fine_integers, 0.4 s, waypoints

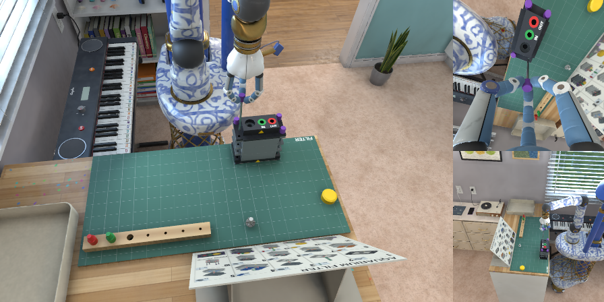R 373 130 298, 1 -1 -100, 99 -14 1, 12, tips 0 -16 146, 11 6 146, -12 7 146. Base. Camera 959 6 873, -59 9 -81, 12 99 2
37331,13040,29792,23576,20551,51,1175,0,-1573,14589,1066,582,14623,-1203,668,14603,0,0,0

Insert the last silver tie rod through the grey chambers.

37861,13002,21287,23751,20613,-101,25,0,-170,13869,-755,-393,13391,550,-352,13469,-12,19,0
